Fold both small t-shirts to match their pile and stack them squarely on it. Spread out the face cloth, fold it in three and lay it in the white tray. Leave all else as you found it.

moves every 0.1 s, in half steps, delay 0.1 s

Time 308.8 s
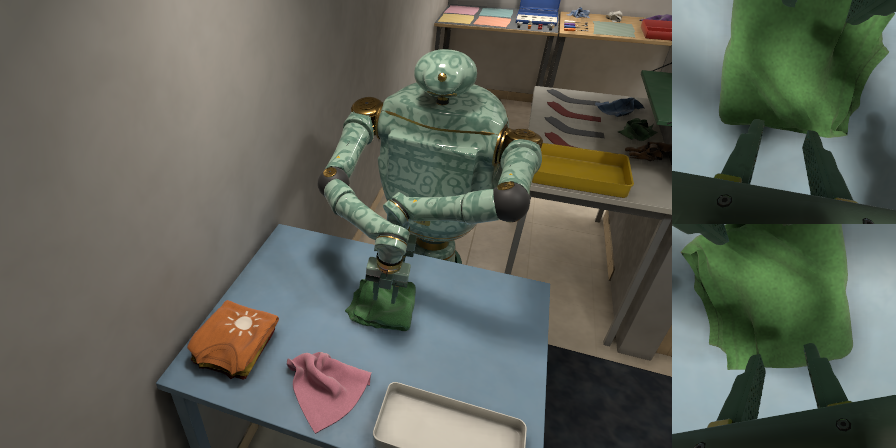C536 R537742497495600504598505479038e501685556 L543742524494600494402495521038e607661496

R538508490 L538510488500500500500
R534510489 L535512488
R534514489 L534514489
R534516489 L534516489
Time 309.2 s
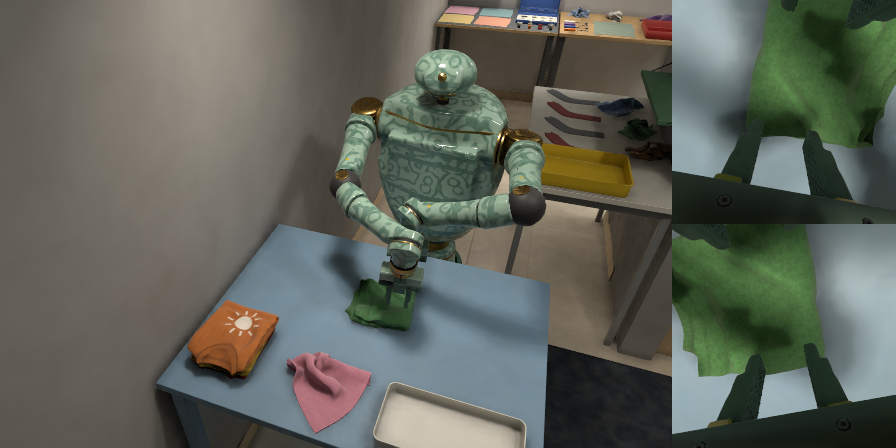C536 R544744495496600505598505479038e508685554 L550744521493600494402495521038e613662494

R527514490 L526514492
R517508494 L517508494
R509504497 L509504497
hold
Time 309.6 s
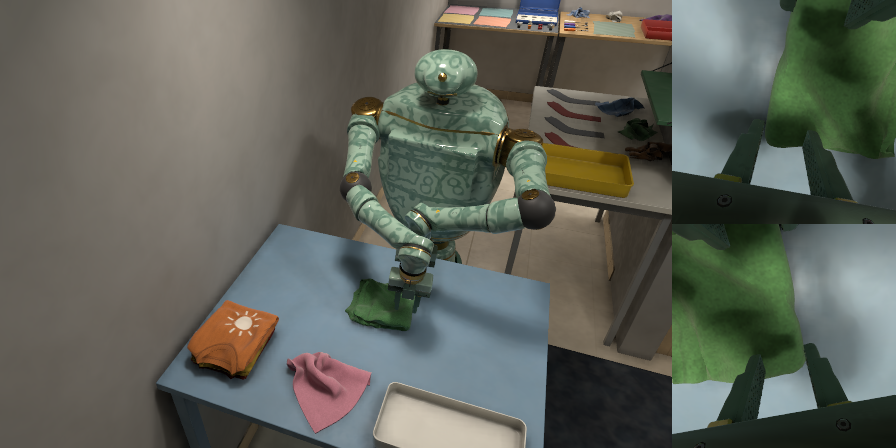C536 R549747493496600504598505479038e515686553 L555747519493600494402495521038e618664493

hold
hold
R500504500 L500504500
R501510501501500501500 L501512501500500503500
R503520500501500504500 L503520500501500504500
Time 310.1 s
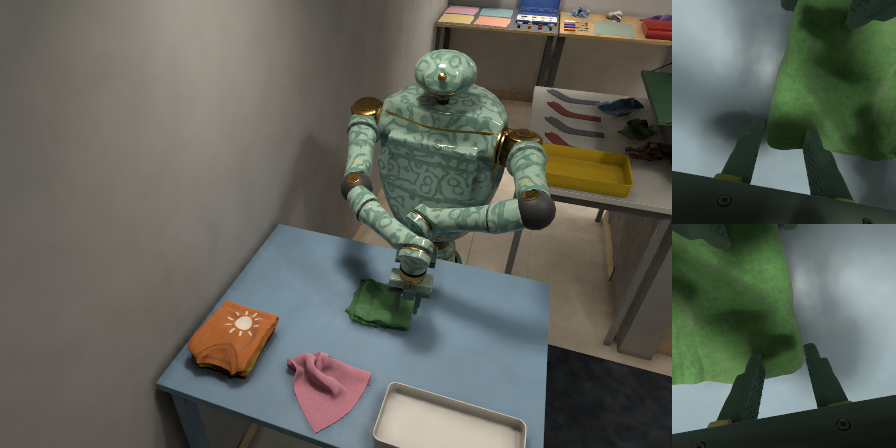C536 R549748493496600504598505479038e516687553 L555748519493600494402495521038e618664493

R504526499 L504524499501500504500
R503526500500500503500 L504526501
R501522501500500503500 L501524501500500503500
R501522501500500503500 L501522501
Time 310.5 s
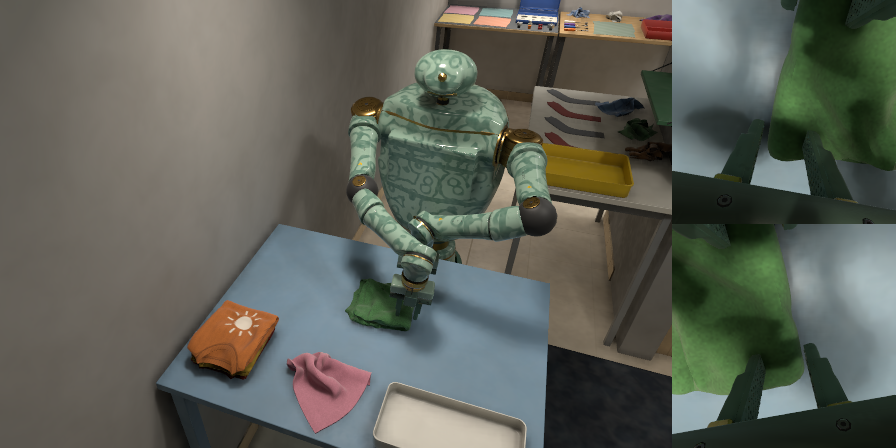C536 R550754493493600505597508479038e520689553 L556754519491599495403492521038e620668492

R501520501 L503520500
R500518500 L501518501
R500518500 L500518500
R500516503 L500516500
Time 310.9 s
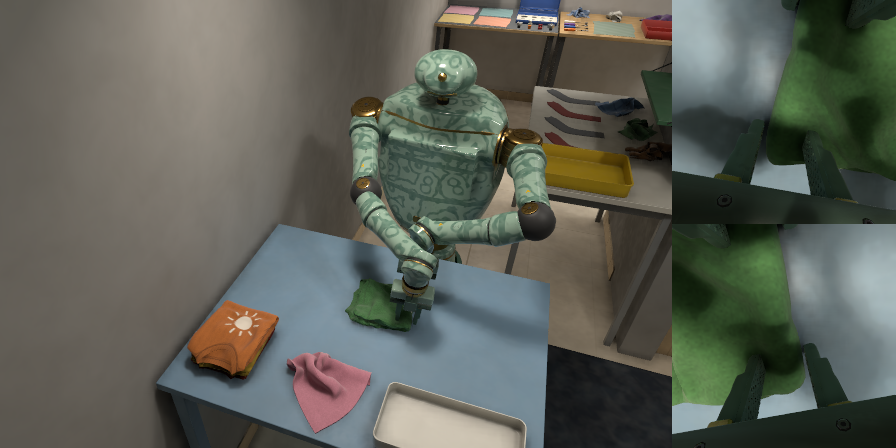C536 R550758493492600505597509479038e522691554 L556758519490599495403491521038e620672492

R501514501 L501514501
R500510500 L501512501
R500508500 L500508500
hold
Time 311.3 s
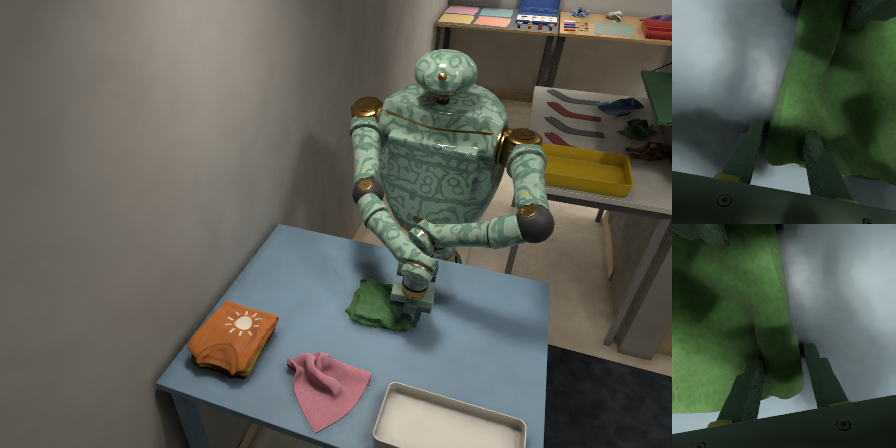C536 R550761493492600505597509479038e524692554 L556761519490599495403491521039e620674493

hold
hold
R497504503501500499495 L499506501499500499495
R493504504501500499491 L494506503499500499491
R491504503 L493506501
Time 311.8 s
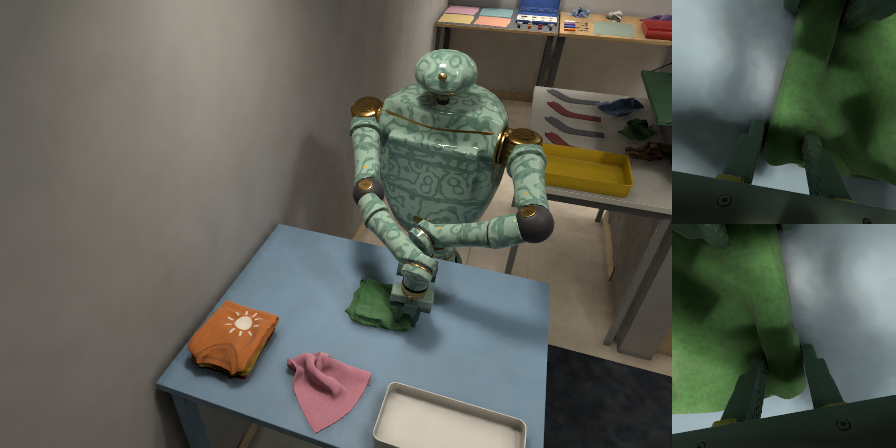C536 R550761493491599505597510479030e524692554 L555760519489599495403490521030e620674493

R494506503499500499496 L496506501501500499496
R494506503 L496506501
R493506501501500499495 L496508501500500497495
R493506501 L496508501
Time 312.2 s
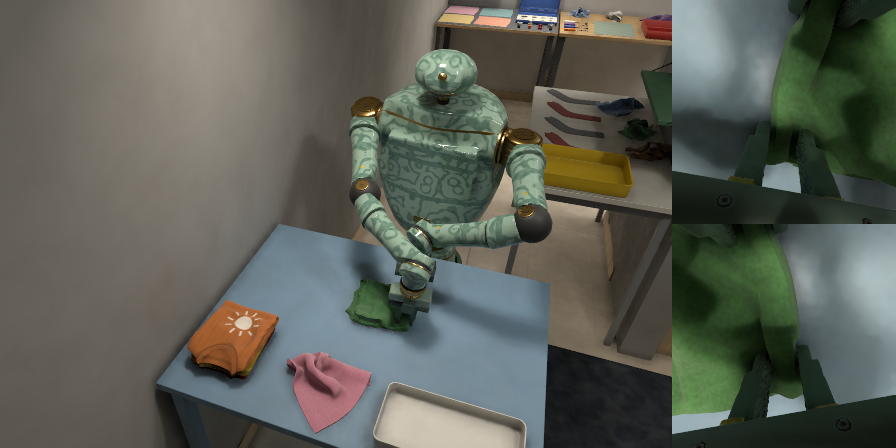C536 R549761493492600505597509479022e522692554 L554760519489599495403491521022e619674493

R494506503501500499495 L496508501500500500494
R491506503 L494508503500500500500
R493506501500500500495 L496508501500500497494
R491506503 L496508501
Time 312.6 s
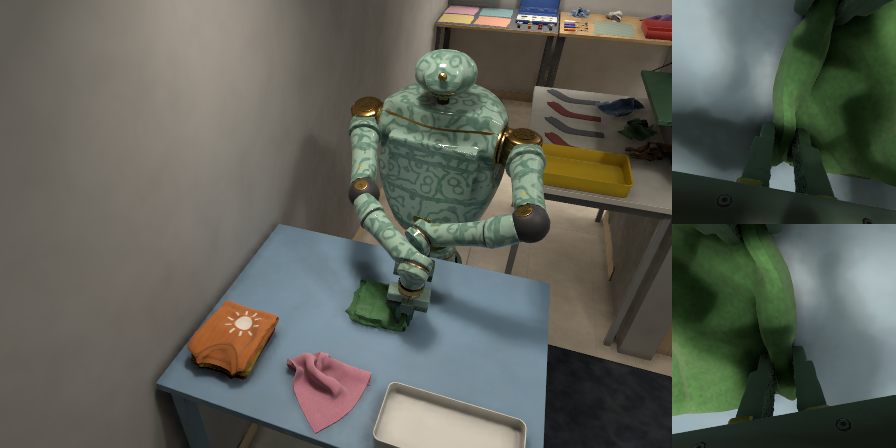C536 R548761493492600505597509479014e521693554 L553760520489599495403491521015e618674493

R491506503501500499493 L493508501500500500492
R493506501501500499493 L494508500500500500492
R496506501500500500495 L497508500500500500495
R496506501500500500495 L499508501500500500495
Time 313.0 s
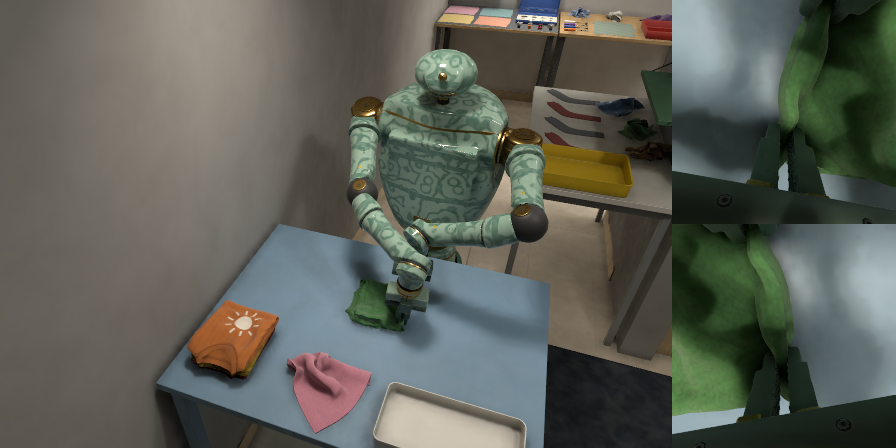C536 R547761493492600505597509479008e519693555 L552760520490599495403491521007e617674493

hold
hold
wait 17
R496498501 L497500500500500497500
R496490501500502497500 L497492500
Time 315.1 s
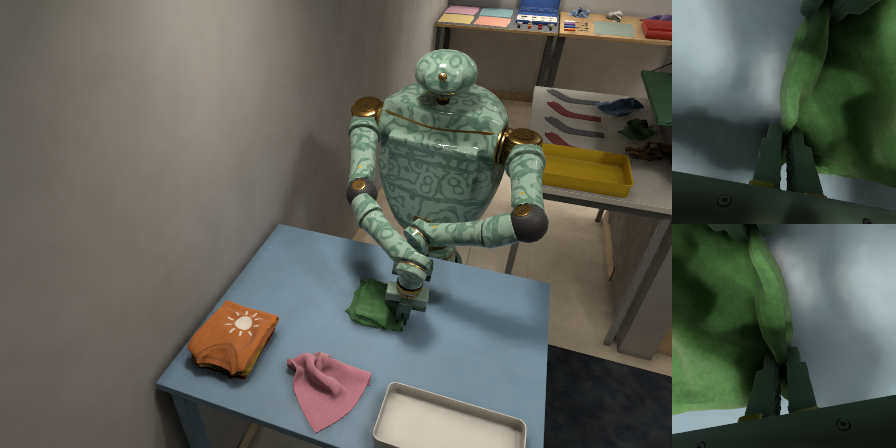C536 R547760494492600505597509479007e519693555 L552760520490599495403491521006e616674493

R496482501 L496484501500500497500
R494472503499500496500 L494474503500500494500
R494466503499500493500e469482500 L494468503499500493500
R494464503499500493500 L494462503499500493500
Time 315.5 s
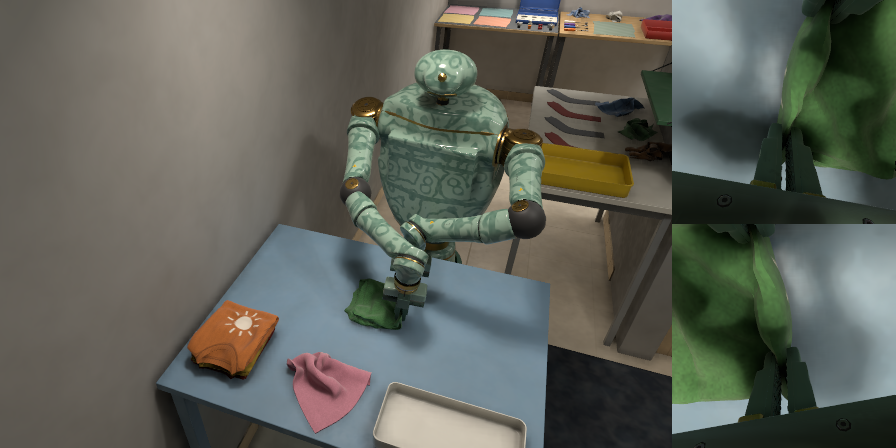C536 R546756494495600504598506479007e515692555 L551756520493600494402495521006e615671493

R496460501499500493500 L494458503499500493500
R494458503500500494500 L494458503
R493456501501500496500 L494458503499500496500
R496458501500500497500 L494458503
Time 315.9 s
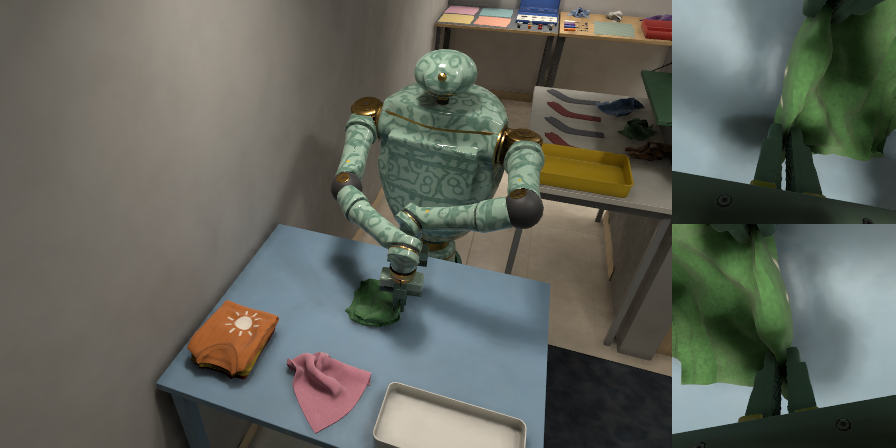C536 R544747494500600503598501479007e508688555 L550747520497600493402499521006e612664494

R494458503 L494458503
R494458503 L494458503
R494456503 L493456501
R494452503 L493454501e499476504
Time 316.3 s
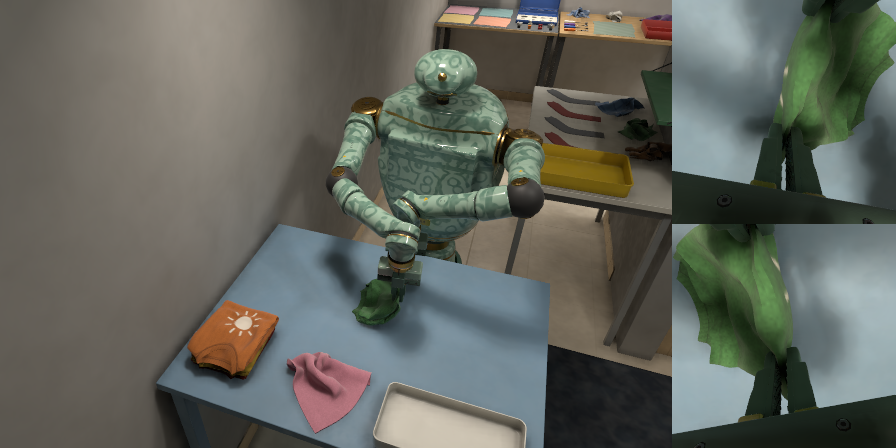C536 R543737494500600503598500479007e505683555 L549737521498600493402500521006e611657495

R493452501 L491452503
R493452501 L493452501
R494454503 L494454503
R494458503 L494458503
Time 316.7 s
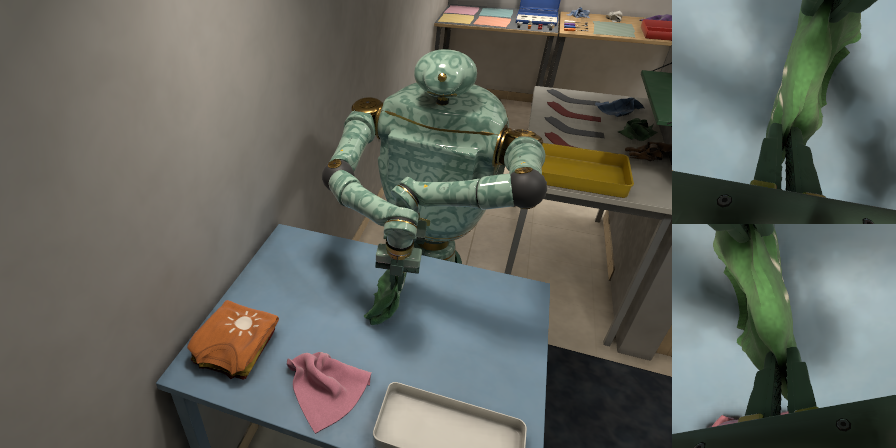C536 R541727495500600503598500479007e503677554 L547727521498600493402500521006e611650496

R493462501500502497500 L494462500500502497500
R494462500500506497500 L496464499500506497500
R492464500499508496500 L500464497499510496500
R490466499497512494500 L503466497499512496500
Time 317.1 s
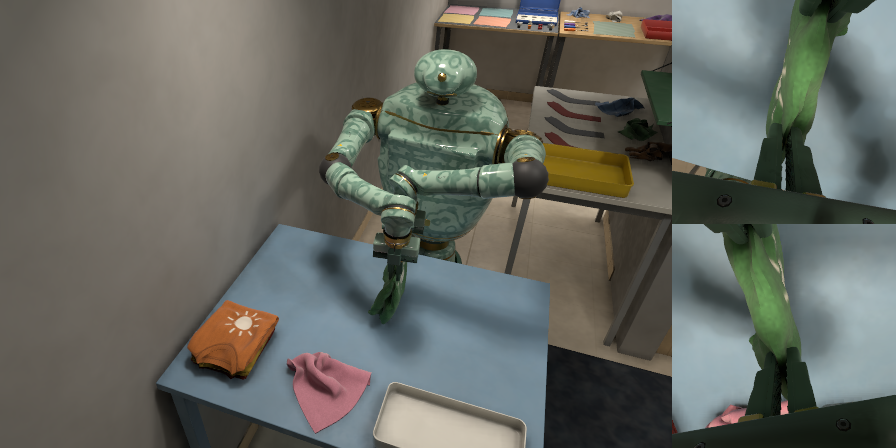C536 R540718495502600503597499476007e501672554 L546718521499600493403501524006e611645497

R489468500497516494500 L501468496497516494500
R486468500497520494500 L503470494497518491500
R486470500497520491500 L504470493497520491500
R486474500496520490500 L504472490496522490500
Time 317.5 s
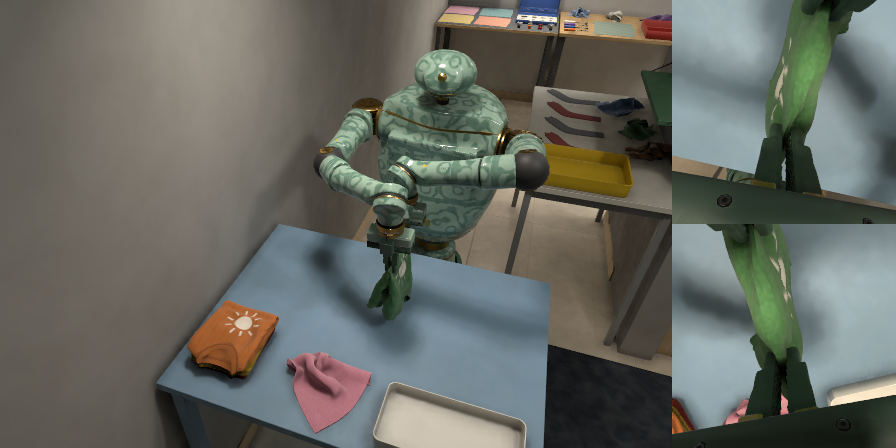C536 R537711494507600500593494464007e497668555 L547711520504600491407507536006e611640499

R486476500494522491500 L503476489494522491500
R484478498494522491500 L501480490494522491500
R484480498493522490500 L500482489493522490500
R482484498492522491500 L500484486493522490500
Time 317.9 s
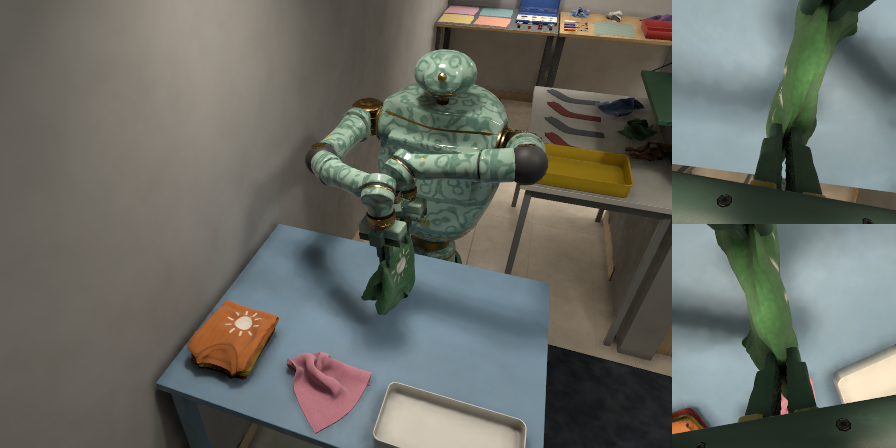C536 R534706494513599494585486450007e491666558 L547706517508599487415514551006e610637500

R479486496490524490500 L497484483492522489500
R477486494489526489500 L496486482489524489500
R476486493487528490500 L495488477487526490500e486500506
R476486493485528490500 L492488474486528489500e489504503
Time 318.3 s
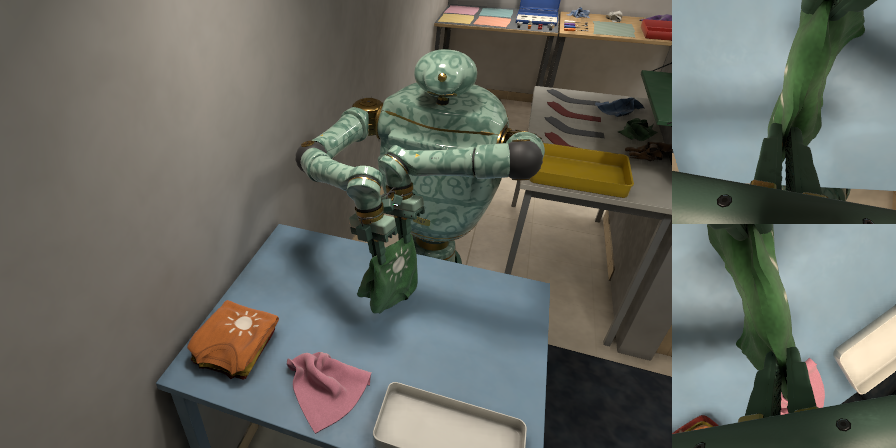C536 R528703492519596482571473434007e482667563 L546703512514596476429526565005e607636502

R475488491485528490500e463504531 L493488473485530490500
R472490491483530491500 L490488473483530491500
R473490493483530491500 L489490472483528491500
R473490496482530493500 L487492470482528493500
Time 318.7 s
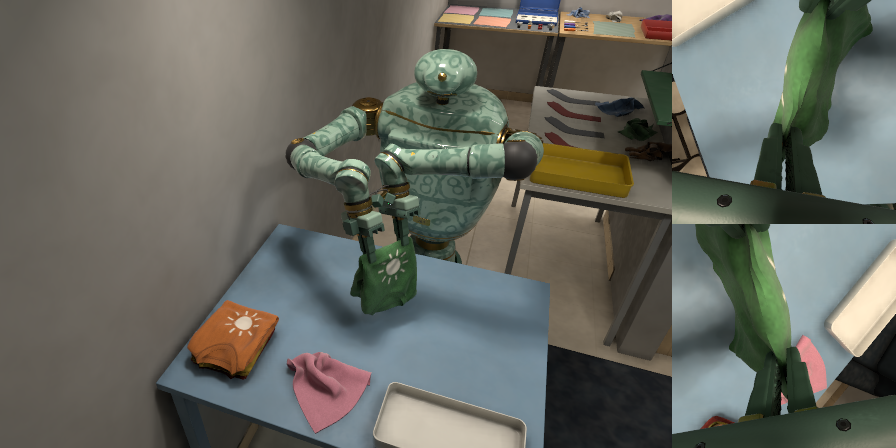C536 R523701490520592467555462426007e476667568 L545701507514592464445538575005e605636503

R472490494483528494500 L486490472482530493500
R472490494483528494500 L485490473483528494500
R472492494484528496500 L483492472483528497500
R472492497486528497500 L479492473484528498500
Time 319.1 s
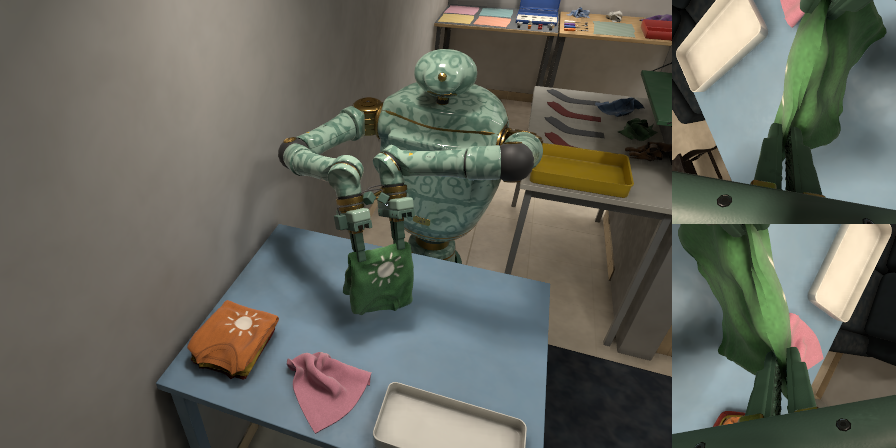C536 R517699489516586452535449421007e470670574 L541699500509586449465550579005e603637503

R469492497484530498500 L476492473484530498500
R465492498484530498500 L473492473483530500500e503530486
R463492500486530500500 L471492473484530501500
R462492498484530501500 L468492473484530501500
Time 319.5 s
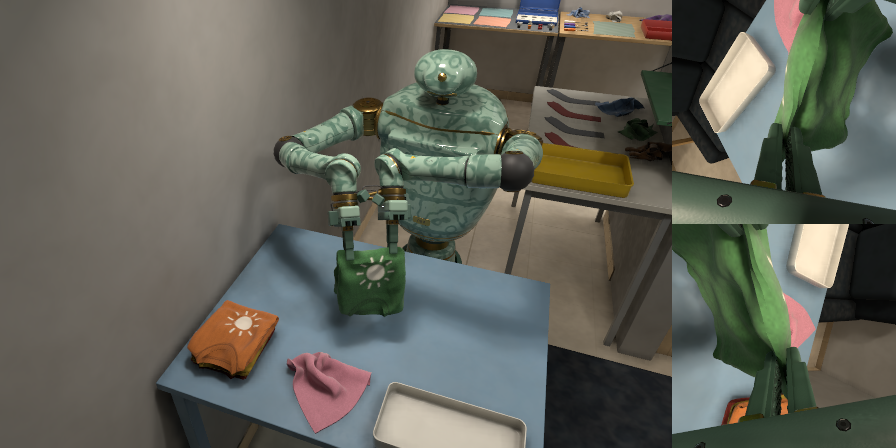C536 R509697488505580440516440422007e466671578 L536697494498579439483560578005e604642501

R462492498486528503500 L466492474484530501500
R463494500486528503500 L465494476486528503500
R465494501486526503500 L463494477486526506500
R465494501489524503500 L465496479487526504500
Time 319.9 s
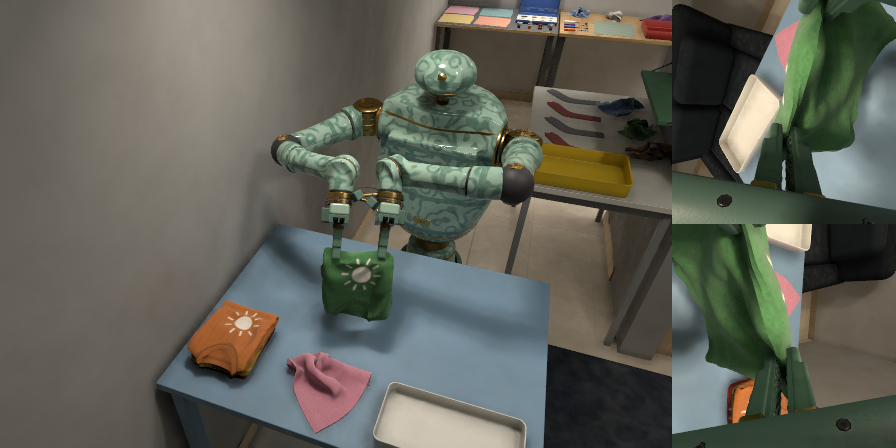C536 R501696487490572432501431427007e464671581 L528696488483572433499568573005e605649498

R467496501489522503500 L468496484487522504500
R472496500489518503500 L469496486489518506500
R472498500490516504500 L469496488490518504500
R470498501490514504500 L470498490490516504500
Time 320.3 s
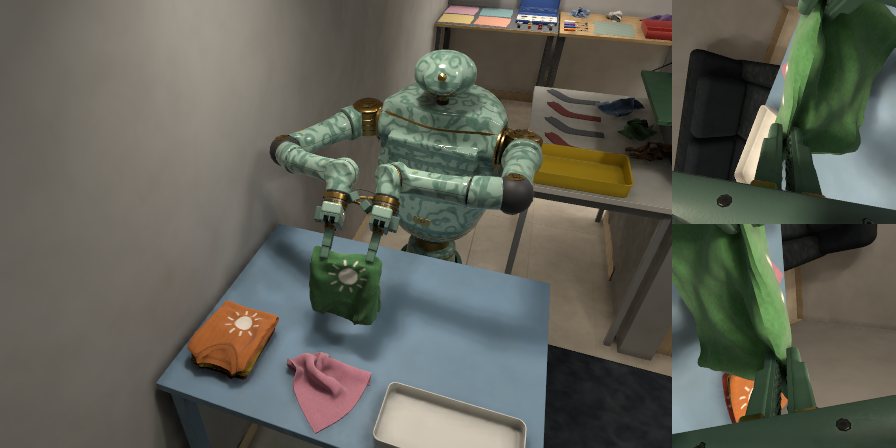C536 R494695487478566428491425434007e463672583 L520695483470565430508574566005e605655497

R470498501490514504500 L470498490490514504500
R470496501490514504500 L469498491490514504500
R470496501490512504500 L468498493490512504500
R473498501490512504500 L469498494491512506500
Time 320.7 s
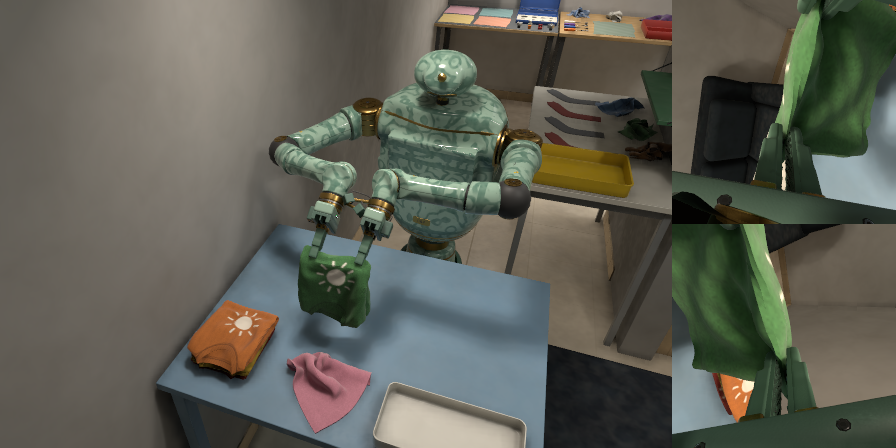C536 R487695487469560426487421441007e462674585 L514695481461559429513579559005e604659497

R473498501490512504500 L470498496491512506500
R473498501490512504500 L472498494490512504500
R475498503490510504500 L473500496491510506500
R477498503493508504500 L475500497493508504500
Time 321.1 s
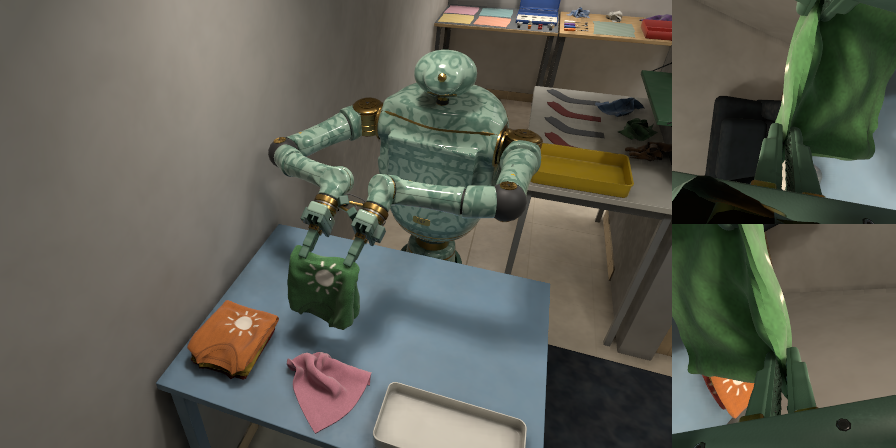C536 R481695487461554425485416448007e461676586 L507695479454553429516584552005e602661497

R482498501494508503500 L479498498494508503500
R484498501496506501500 L484498498497506503500
R490498501497504503500 L490498499497504503500
R493498501 L494498500
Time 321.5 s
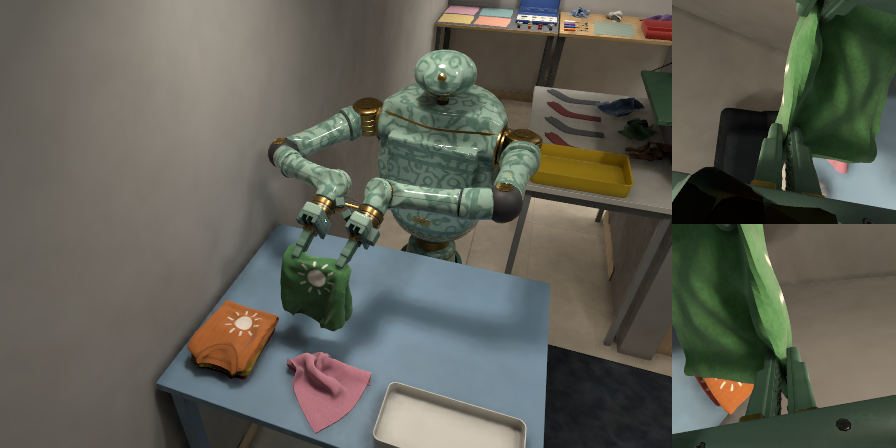C536 R477695487457550425484414452007e460677587 L502695478449549430516586548005e601662498

R499498501497502500500
hold
R500498500500500500500
hold
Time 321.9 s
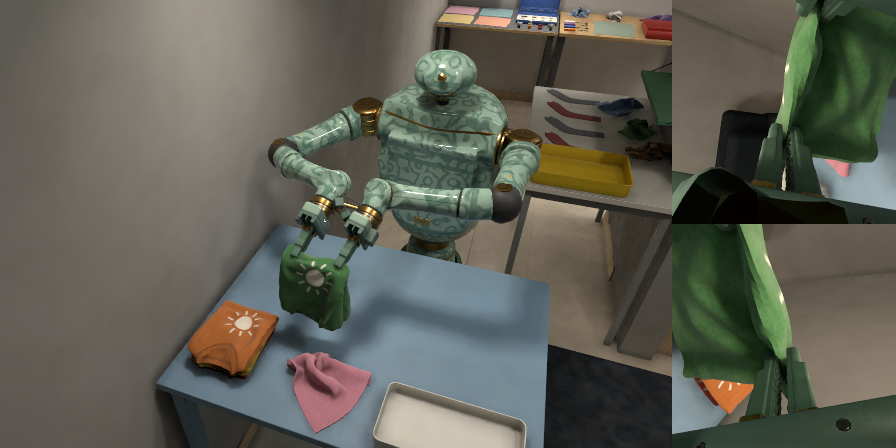C536 R476695487456549425484413453007e460677588 L502694478448549429516586548005e600663498

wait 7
R501500501
Re508536500
Re520570497
R501500501e530582493
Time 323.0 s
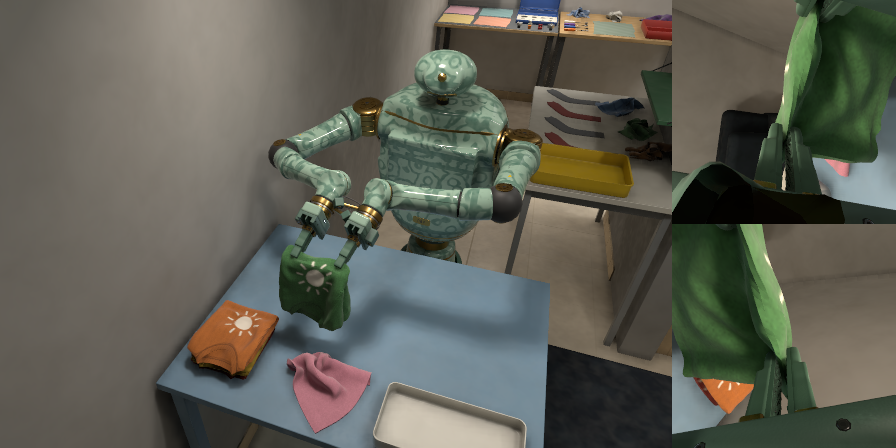C536 R476694487456549425484414452007e461680587 L502694478448549429516586548005e601663498

Re537584492 L500500500
Re545582489
Re554578486
Re562574483
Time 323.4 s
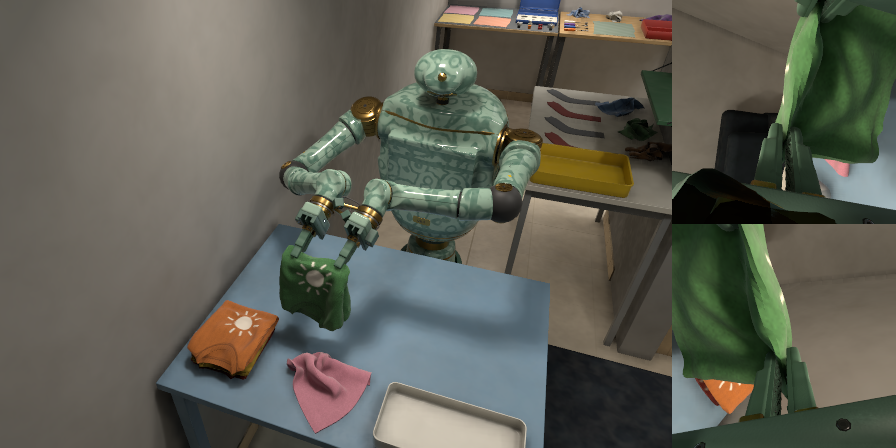C536 R477694487456550425484414452007e469698586 L502695478449549429516586548005e600663498

R503500500e569570482
Re575562479
Re582554478
Re586544477
